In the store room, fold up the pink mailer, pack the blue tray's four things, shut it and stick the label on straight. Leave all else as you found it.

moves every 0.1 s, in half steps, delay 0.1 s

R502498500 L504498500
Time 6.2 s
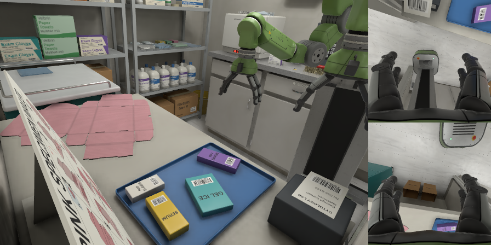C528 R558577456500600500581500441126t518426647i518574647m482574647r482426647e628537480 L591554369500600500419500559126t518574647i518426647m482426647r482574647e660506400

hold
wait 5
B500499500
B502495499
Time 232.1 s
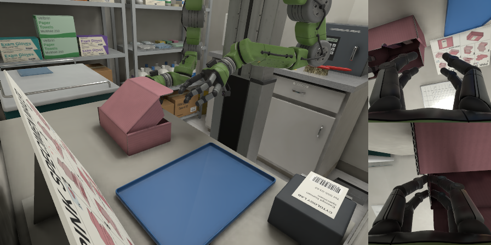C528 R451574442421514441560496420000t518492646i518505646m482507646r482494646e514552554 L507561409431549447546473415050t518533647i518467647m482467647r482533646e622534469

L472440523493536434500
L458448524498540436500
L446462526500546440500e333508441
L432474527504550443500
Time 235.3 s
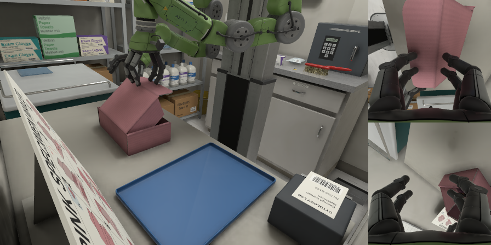C528 R438567465442565450581556479080t519452647i518548647m482548647r482452647e530548544 L469556426495600497422494438050t518533647i518467647m482467647r482533646e543520444

R437502456557424504500
R440506448551420505500
R446508443549418503500
R450510441547418503500 Li500500499
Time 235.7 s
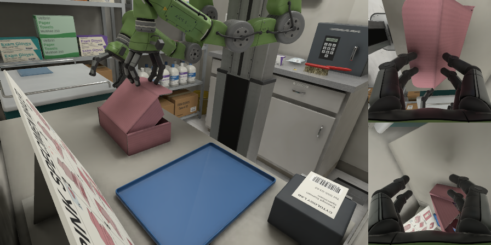C528 R425568457463582456572555543080t519452647i518548647m482548647r482452647e505549524 L469556426495600497422495438050t518533647i518467647m482467647r482533646e543520444

R461514436541418504500
R473520430533418505500
R486524425522416504500
R496528422512416503500 Li500500501
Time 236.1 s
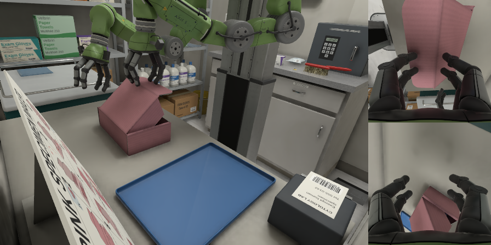C528 R416571444484593466531537588080t519452647i518548647m482548647r482452647e484541508 L469556426495600497422495438050t518533647i518467646m482467647r482533646e543520444

R506530421508420501500
R512532424506424501500
R519532430506434499500
R526532437506444497500
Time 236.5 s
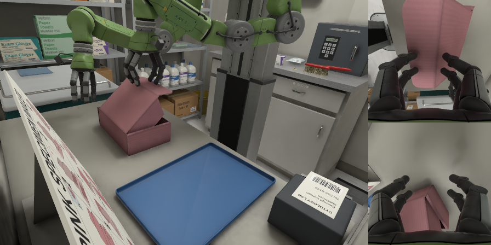C528 R417577428502596471478529593080t519452647i518548647m482548647r482452647e473533495 L469556426495600497422495438050t518533647i518467647m482467647r482533646e543520444

R532530442506458495500e479464450
R537530450504470496500e488470457
R538526458504478496500 Li500500499
R537524466504482496500
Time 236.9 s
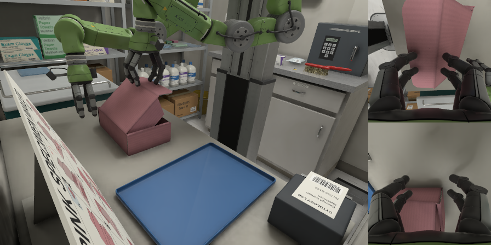C528 R422583416514596478450526583080t519452647i518548647m482548647r482452647e468526485 L469556426496600497422495438050t518533647i518467647m482467647r482533646e543520444

R533520471504484496500
R526516477502488496500
R517508486500492498500 Li500500501
hold
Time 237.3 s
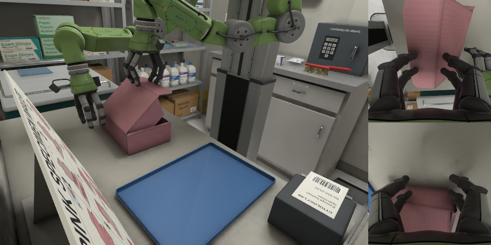C528 R429588409520596482442526577080t519452647i518548647m482548647r482452647e467522479 L469556426495600497422495438050t518533647i518467646m482467647r482533646e543520444

R502498502500500500500
hold
R502498502
hold
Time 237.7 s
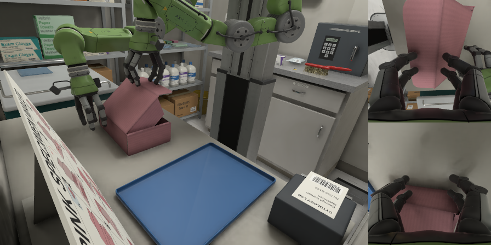C528 R430589409520596483441526576080t519452647i518548647m482548647r482452647e467522478 L469556426496600497422495438050t518533647i518467647m482467647r482533646e543520444

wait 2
R504498502 L504500504i500500499
hold
Li500499499
L502498500i500499500
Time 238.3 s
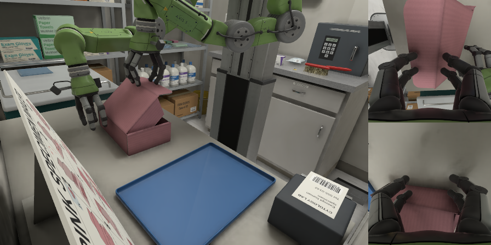C528 R430588408520596483441526576080t519452647i518548647m482548647r482452647e468522478 L469556426495600497422495438050t518533647i518467646m482467647r482533646e543520444

hold
R504498504 L500506500
R509498507 L498520498
R513498509 L495530494496500502500
R515498511 L491534493495500507500
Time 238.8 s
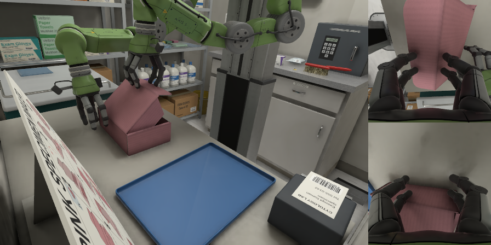C528 R431588409520596483441526576080t519452647i518548647m482548647r482452647e468523479 L469559426496600497422495438051t518533647i518467646m482467647r482533646e543521444

R513498509500498500500 L487530491491500511500
L485528487487500515500
L482526484486500518500
L480526482488500517500i500502500m500503499
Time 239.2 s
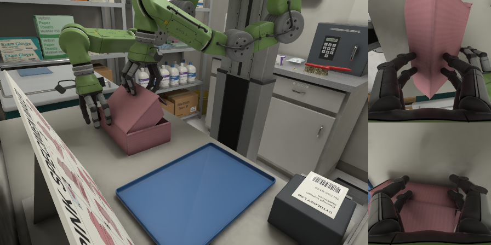C528 R432588410520596483440526576080t519452647i518548647m482548647r482452647e470524480 L466565423488599490422484439052t518533647i518465646m482465647r482533646e544528444

L487526487489500515500m500504499
Rm500500499 L498530496489500513500i500503500
L509534505491500511500i500503501m500504500
L517532512i500503501
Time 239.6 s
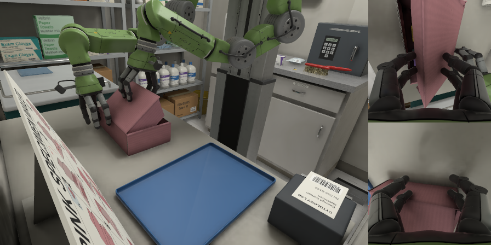C528 R432588410520596483440526576080t519452647i518548647m482548647r482452647e470524480 L463570421479596483424473440052t518533647i518466646m482466646r482533646e548534445

L520528514502500498500i500504500m500504500
L517524512511500485500i500504499m500503500r500498500
Rr500500499 L515520511518500476500t500492499i500510498m500509499r500489499
L515516511521500474500i500509498r500487498
